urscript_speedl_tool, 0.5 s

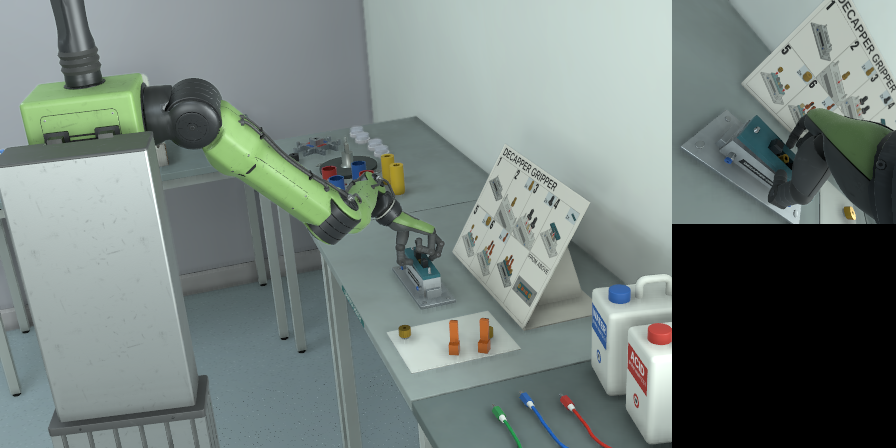R 106 924 1886, 7 97 -22, 97 -2 23, 22, tips 17 21 106, 17 72 108, 6 45 63, -10 43 56. Base. Camera 979, -4 39 92, 100 10 0

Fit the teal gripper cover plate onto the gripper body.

speedl(in_tool([0.001, -0.002, 0.006, 0.01, 0.01, 0.00]), a=5)
rq_move(236)
set_thumb([0.000, 0.000, 0.000])
set_index([0.000, 0.000, 0.000])
set_middle([0.000, 0.000, 0.000])
set_ring([0.000, 0.000, 0.000])
set_base([0.000, 0.000, 0.000])
